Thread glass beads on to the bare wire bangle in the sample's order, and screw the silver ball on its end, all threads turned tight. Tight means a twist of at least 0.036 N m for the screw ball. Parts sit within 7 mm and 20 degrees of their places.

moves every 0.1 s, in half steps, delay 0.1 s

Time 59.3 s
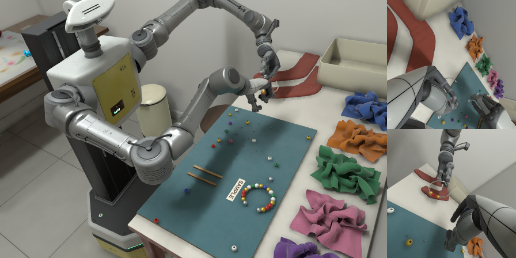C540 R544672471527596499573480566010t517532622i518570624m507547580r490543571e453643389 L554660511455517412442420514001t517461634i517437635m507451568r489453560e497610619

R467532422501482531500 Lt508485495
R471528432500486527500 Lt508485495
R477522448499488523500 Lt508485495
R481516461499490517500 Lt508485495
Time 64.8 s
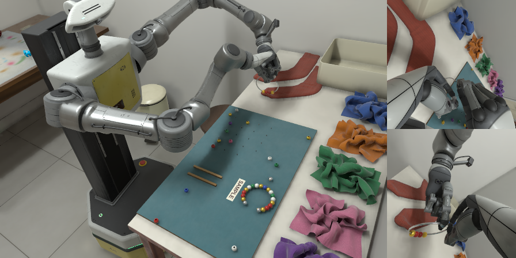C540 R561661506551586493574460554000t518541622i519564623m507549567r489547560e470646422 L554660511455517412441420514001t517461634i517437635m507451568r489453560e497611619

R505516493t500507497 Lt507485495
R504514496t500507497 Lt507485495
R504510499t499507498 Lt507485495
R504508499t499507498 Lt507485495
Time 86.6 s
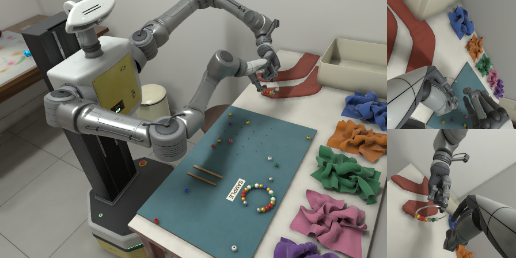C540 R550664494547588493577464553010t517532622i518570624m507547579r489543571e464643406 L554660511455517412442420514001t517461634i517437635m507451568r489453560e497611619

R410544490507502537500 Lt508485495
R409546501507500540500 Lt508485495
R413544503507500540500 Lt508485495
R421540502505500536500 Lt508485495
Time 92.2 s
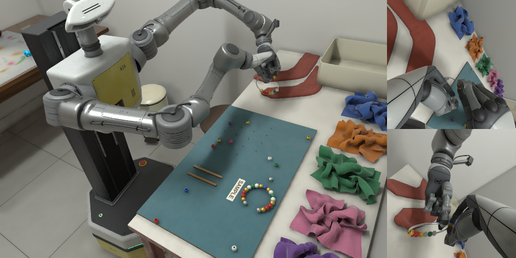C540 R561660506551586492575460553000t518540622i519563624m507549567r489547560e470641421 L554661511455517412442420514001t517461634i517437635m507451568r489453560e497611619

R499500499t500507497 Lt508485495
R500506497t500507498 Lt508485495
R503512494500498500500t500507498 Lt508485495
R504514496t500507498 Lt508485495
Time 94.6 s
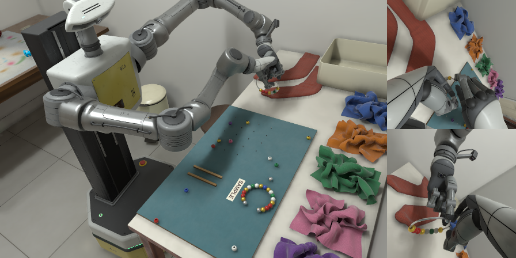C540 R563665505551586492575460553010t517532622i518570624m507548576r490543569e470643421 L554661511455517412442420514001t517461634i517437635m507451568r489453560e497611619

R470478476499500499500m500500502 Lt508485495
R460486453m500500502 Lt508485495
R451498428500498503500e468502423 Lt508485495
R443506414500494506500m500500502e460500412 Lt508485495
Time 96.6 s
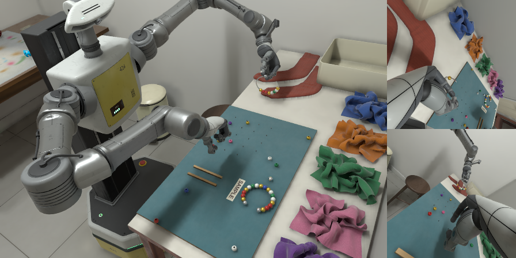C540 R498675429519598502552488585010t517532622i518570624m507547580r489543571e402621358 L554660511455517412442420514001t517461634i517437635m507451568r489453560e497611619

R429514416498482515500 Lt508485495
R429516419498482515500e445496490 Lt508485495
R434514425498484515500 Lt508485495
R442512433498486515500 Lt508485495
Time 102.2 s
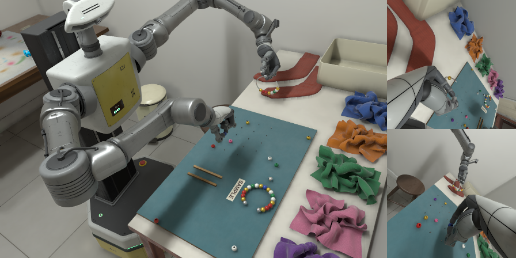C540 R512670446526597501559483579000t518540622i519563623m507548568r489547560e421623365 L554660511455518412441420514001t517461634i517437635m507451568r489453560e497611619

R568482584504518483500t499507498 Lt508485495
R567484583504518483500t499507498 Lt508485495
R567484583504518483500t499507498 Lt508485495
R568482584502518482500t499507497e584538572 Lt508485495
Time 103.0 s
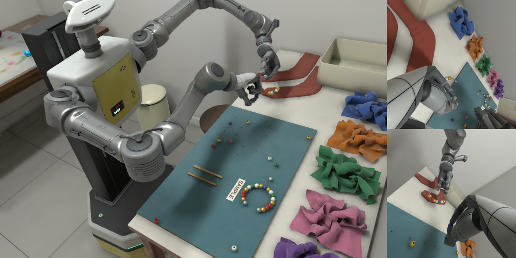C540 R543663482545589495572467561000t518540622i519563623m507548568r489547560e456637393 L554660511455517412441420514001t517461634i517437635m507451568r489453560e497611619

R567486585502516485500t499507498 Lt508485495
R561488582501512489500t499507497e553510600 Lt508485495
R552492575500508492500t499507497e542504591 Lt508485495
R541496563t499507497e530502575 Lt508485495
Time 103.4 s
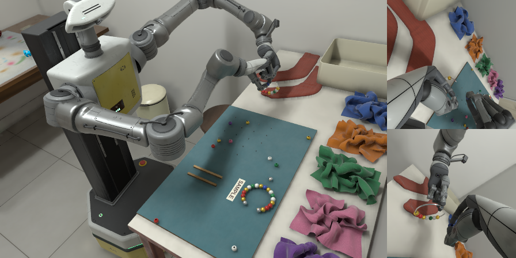C540 R556660499550586492575462554000t518540622i519563623m507548568r489547560e467639413 L554660511455517412442420514001t517461634i517437635m507451568r489453560e497611619

R529500547t499507498 Lt508485495
R519500526t499507498 Lt508485495
R508498509t499507498 Lt508485495
Rt499507497 Lt508485495
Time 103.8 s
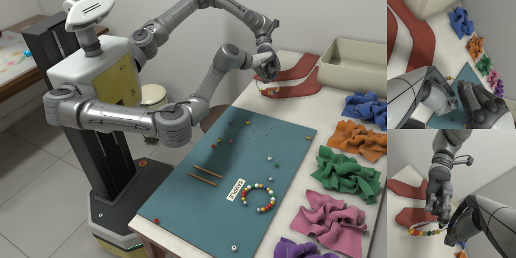C540 R561661506551586492575461554000t518540622i519563623m507548568r489547560e470639421 L554661511455517412442420514001t517461634i517437635m507451568r489453560e497611619

R497496500500500497500t499507497 Lt508485495
R497498500t499507497 Lt508485495
Rt499507498 Lt508485495
R499502496t499507498 Lt508485495
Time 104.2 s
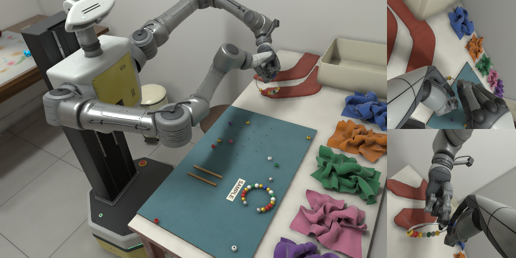C540 R561661506552585492574460554000t518540622i519563623m507548568r489547560e470639421 L554660511455517412442420514001t517461634i517437635m507451568r489453560e497611619

R502508496t499507498 Lt508485495
R506514495t499507497 Lt508485495
R506514497t499507497 Lt508485495
R503510497t499507497 Lt508485495
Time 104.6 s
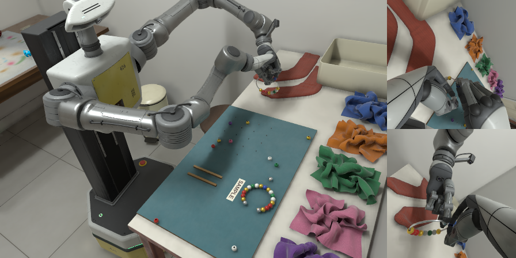C540 R563663505552585492574460554000t518540622i519563623m507548568r489547560e470641421 L554661511455517412442420514001t517461634i517437635m507451568r489453560e497611619

R503508497t499507498 Lt508485495
R503506497t499507498 Lt508485495
Rt499507498 Lt508485495
R497500500t499507497 Lt508485495
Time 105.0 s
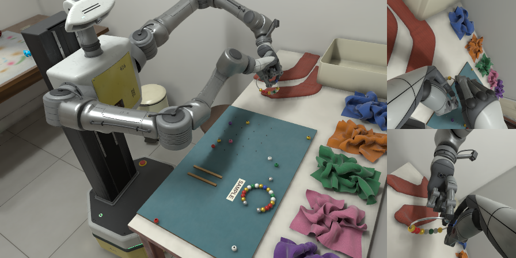C540 R564665505552585492574460554000t518540622i519563623m507548568r489547560e470642421 L554661511455517412442420514001t517461634i517437635m507451568r489453560e497611619

Rt499507497 Lt508485495
Rt499507497 Lt508485495
Rt500504499i501496499 Lt508485495
Rt500501500i500499500 Lt508485495
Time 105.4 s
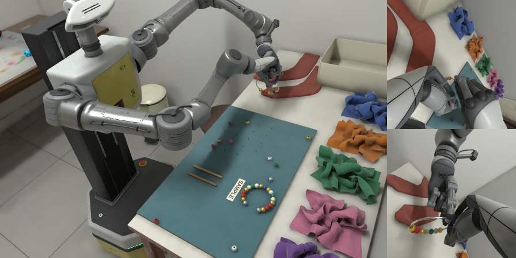C540 R564665505552585492574460554000t518540622i519563623m507548568r489547560e470642421 L554660511455517412442420514001t517461634i517437635m507451568r489453560e497611619

Rt500499500i500501500 Lt508485495
Rt500499500 Lt508485495
Rt500499500i500501499 Lt508485495
Rt500499500 Lt508485495
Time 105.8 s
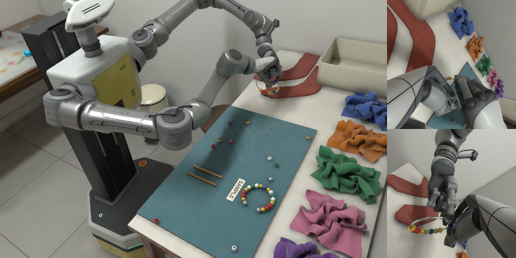C540 R564665505552585492574460554002t518538622i519565623m507548568r489547560e470642421 L554660511455517412442420514001t517461634i517437635m507451568r489453560e497611619

Rt499495500i499504500 Lt508485495
Rt499494500i499505500m500499505r500498505 Lt508485495
Ri499504500m500499506r501497507 Lt508485495
Ri500501500m500500506r501497507 Lt508485495
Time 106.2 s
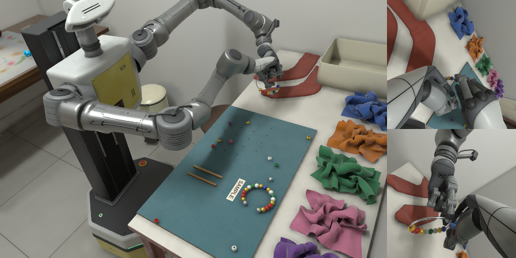C540 R563665505552585492574460554009t517533622i518570623m507547572r489545564e470642421 L554660511455517412442420514001t517461634i517437635m507451568r489453560e497611619

R494492500m499500507r500499506 Lt508485495
R486480499500502500500 Lt508485495
R476476489m500500502r500500503 Lt508485495
R466480466m500500502 Lt508485495
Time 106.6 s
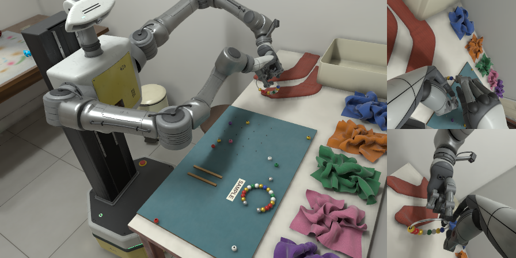C540 R561662504552585491575460553010t517532622i518570623m507547578r489544570e469641420 L554661511455517412442420514001t517461634i517437635m507451568r489453560e497611619

R458494441500502503500e479496441 Lt508485495
R450510427502508509500e472502434 Lt508485495
R447524429506512519500m500500501e473506441 Lt508485495
R450532445509516524500e481508461 Lt508485495
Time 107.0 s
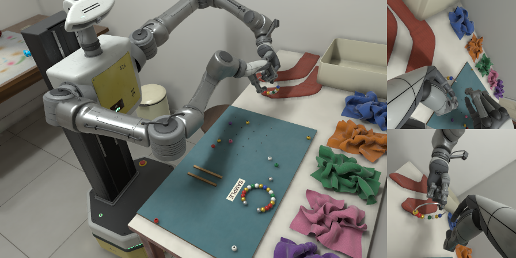C540 R551664491546588491579463549010t517532622i518570623m507547580r489544571e464641407 L554660511455517412441420514001t517461634i517437635m507451568r489453560e497610619

R457538461510520529500e488508478 Lt508485495
R459536470510522532500e491502484 Lt508485495
R459536473510520532500e492502485 Lt508485495
R460534471511520530500 Lt508485495
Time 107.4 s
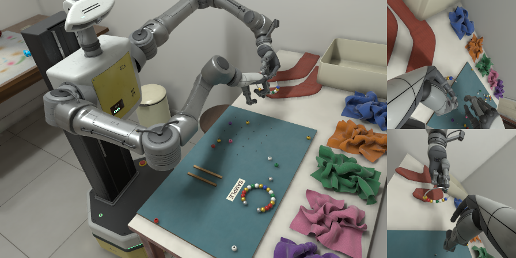C540 R542673484526596493591478534010t517532622i518570623m507547580r489543571e461643402 L554661511455517412442420514001t517461634i517437635m507451568r489453560e497611619

R463532471510520529500 Lt508485495
R467530476509518527500 Lt508485495
R471524480507514523500 Lt508485495
R478518485506512516500 Lt508485495
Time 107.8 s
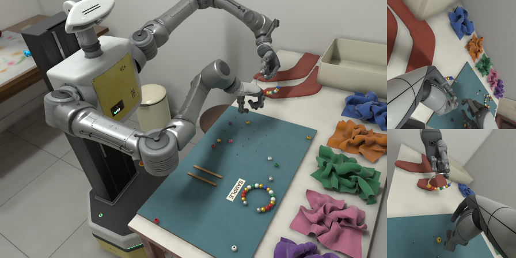C540 R535679479506600498598494521010t517532622i518570623m507547580r489543571e460645399 L554660511455517412441420514001t517461634i517437635m507451568r489453560e497611619

R485512489504508510500 Lt508485495
Lt508485495
Lt508485495
Lt508485495
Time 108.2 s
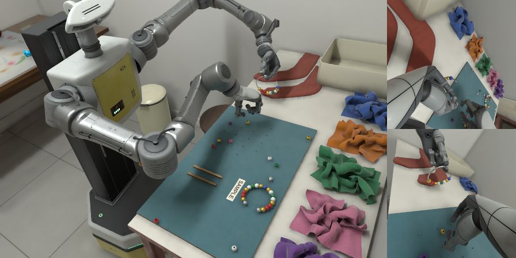C540 R533681478502600500598498518010t517532622i518570623m507547580r489543571e459645399 L554660511455517412442420514001t517461634i517437635m507451568r489453560e497611619

Lt508485495
R496506498 Lt508485495
R496524498 Lt508485495
R496538498 Lt508485495
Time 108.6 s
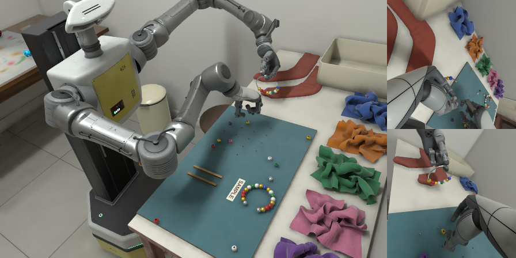C540 R533683478502600500598498518010t517532622i518570623m507547580r489543571e459647399 L554660511455517412441420514001t517461634i517437635m507451568r489453560e497611619

R499542499 Lt508485495
R499534499 Lt508485495
R497526500 Lt508485495
R497516500 Lt508485495
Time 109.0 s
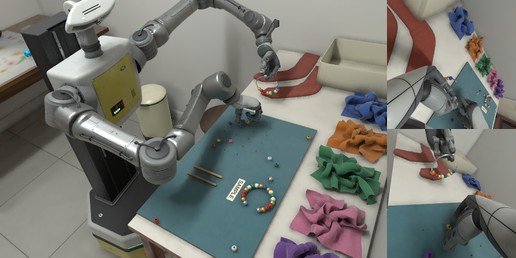C540 R533691478502600500598498518010t517532622i518570623m507547580r489544571e458652399 L554661511455517412442420514001t517461634i517437635m507451568r489453560e497611619

R497508500 Lt508485495
Lt508485495
Lt508485495
Lt508485495
Rt500503500i500497500 Lt508485495
Rt501505500i500496500 Lt508485495
Lt508485495
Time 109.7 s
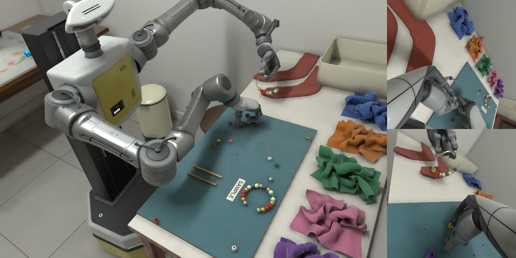C540 R533692478502600500598498518009t517533622i518569623m507547580r489543571e458653399 L554660511455517412442420514001t517461634i517437635m507451568r489453560e497611619

Rt501505500i501495500 Lt508485495
Rt501505500 Lt508485495
Rt501505500i501495500 Lt508485495
Rt500501500i499500500 Lt508485495
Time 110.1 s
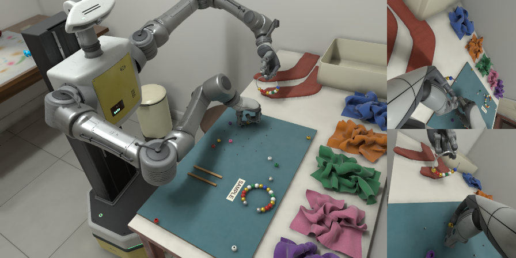C540 R533692478502600500598498518001t518539622i519565624m507547580r489544571e458653399 L554661511455517412442420514001t517461634i517437635m507451568r489453560e497611619

Rt500502499i500497499 Lt508485495
Rt500505498i501494497m500500497r500500497 Lt508485495
Rt500507497i501492496 Lt508485495
R497496500t500507497i501493497m500500496r500500497 Lt508485495
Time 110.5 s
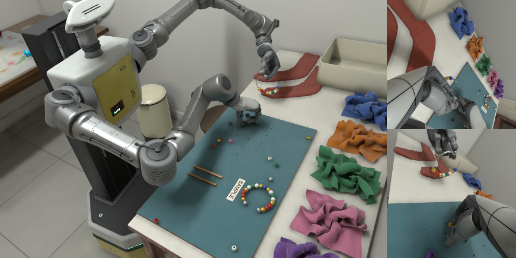C540 R533692478502600500598498518000t518540622i519564623m507547578r489544569e458653399 L554661511455517412442420514001t517461634i517437635m507451568r489453560e497611619

R497490500t500507498i501493498m500500497r500500497 Lt508485495
R497478500t500507498m500500497r500500497 Lt508485495
R497464500t500507498m500500497r500500497 Lt508485495
R501450501500498497500t500508498m500500497r500501497e508462503 Lt508485495
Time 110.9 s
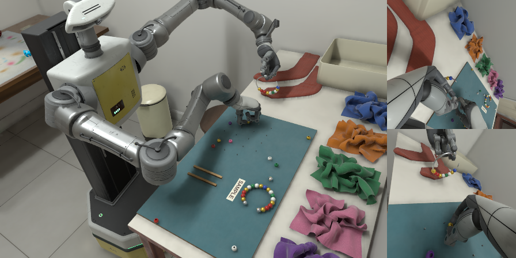C540 R533690478502600500598498518000t518540622i519564623m507547574r489544566e458651399 L554661511455517412442420514001t517461634i517437635m507451568r489453560e497611619

R511436509498494491500t500507498i501493497m500500497r500501497e511458509 Lt508485495
R519432518494490484500t500507497m500500497r500501497e513462515 Lt508485495
R527442527490484477500 Lt508485495
R533452530489480473500t500507497m500501497r500501498 Lt508485495
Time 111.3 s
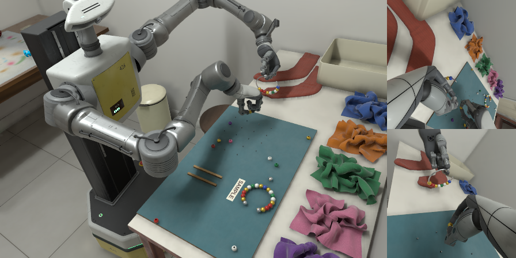C540 R536677481510599497597491523000t518541622i519564624m507547570r489545562e461643401 L554661511455517412442420514001t517461634i517437635m507451568r489453560e497611619

R534456531489478470500 Lt508485495
R534460531490480468500 Lt508485495
R534462531490480468500t500507498m500501499r500501500 Lt508485495
R538462536489480470500t500507498 Lt508485495
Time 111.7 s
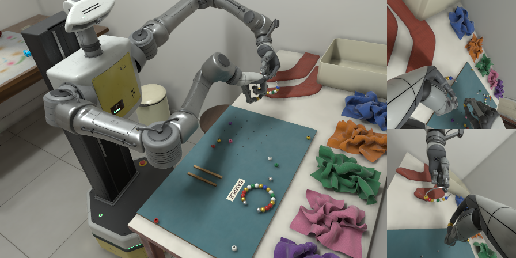C540 R545668487531595492589474538000t518541622i519564624m507548568r489546560e463641405 L554660511455517412442420514001t517461634i517437635m507451568r489453560e497611619

R543462545490480471500t500507498 Lt508485495
R546468553493484474500t500507497e521492543 Lt508485495
R544480557495488483500t500507497e524498556 Lt508485495
R536490554498494491500t500507497e521500556 Lt508485495
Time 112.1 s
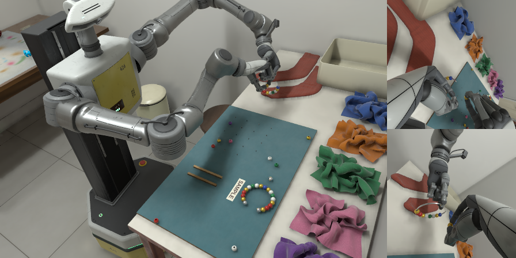C540 R555661497549586490577462552000t518541622i519564624m507549567r489546561e467639414 L554661511455517412442420514001t517461634i517437635m507451568r489453560e497611619

R526494544t500507497e517498549 Lt508485495
R516500529t500507498 Lt508485495
Rt500507498 Lt508485495
R499496501t500507498 Lt508485495
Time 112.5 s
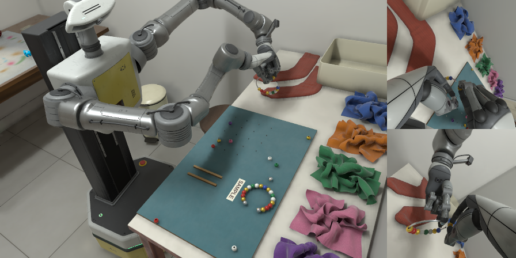C540 R561661506551586491575461553000t518541622i519564624m507549567r489546561e470638421 L554661511455517412442420514001t517461634i517437635m507451568r489453560e497611619

R497496497501500499500t500507497 Lt508485495
Rt500507497 Lt508485495
R500502497t500507497 Lt508485495
R502508496t500507497 Lt508485495
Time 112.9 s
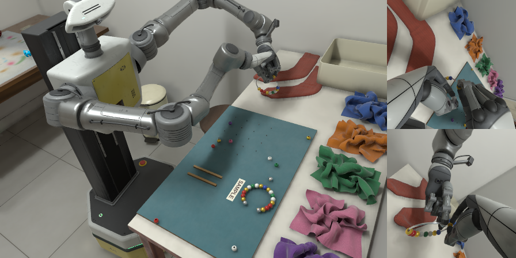C540 R561660505551585491575460553000t518541622i519564624m507549567r489546561e470639421 L554660511455517412441420514001t517461634i517437635m507451568r489453560e497611619

R503512494t500507498 Lt508485495
R504512496t500507498 Lt508485495
R506510497t500507498 Lt508485495
R504510499t500507497 Lt508485495
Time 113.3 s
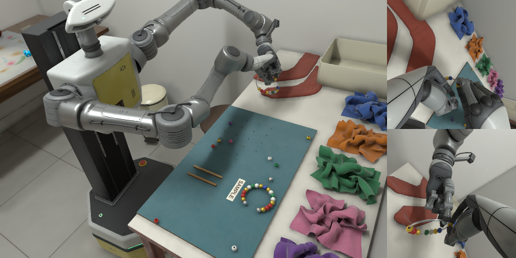C540 R563663505551585491575460553000t518541622i519564624m507549567r489546561e470641421 L554661511455517412442420514001t517461634i517437635m507451568r489453560e497611619

R503506497t500507497 Lt508485495
Rt500507497 Lt508485495
R497498500t499507497 Lt508485495
Rt499507497 Lt508485495
